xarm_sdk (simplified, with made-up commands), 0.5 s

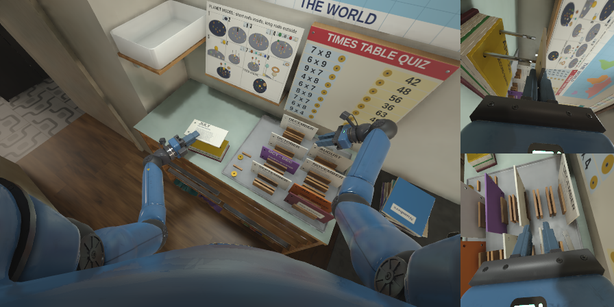R 612 -349 143, 29 58 -76, 88 -47 -2, 24. L 608 204 128, 72 -70 0, -1 0 100, 9. Base. Camera 99 5 821, 52 4 -85, 8 -100 0
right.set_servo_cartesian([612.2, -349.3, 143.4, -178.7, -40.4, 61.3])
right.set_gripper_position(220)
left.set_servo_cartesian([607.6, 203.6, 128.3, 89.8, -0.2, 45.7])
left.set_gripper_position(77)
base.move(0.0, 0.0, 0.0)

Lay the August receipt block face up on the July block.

right.set_servo_cartesian([614.6, -351.0, 139.1, -180.0, -39.9, 62.1])
left.set_servo_cartesian([607.7, 204.0, 126.5, 89.9, 0.2, 45.8])
left.set_gripper_position(4)
base.move(0.1, 0.0, 0.0)
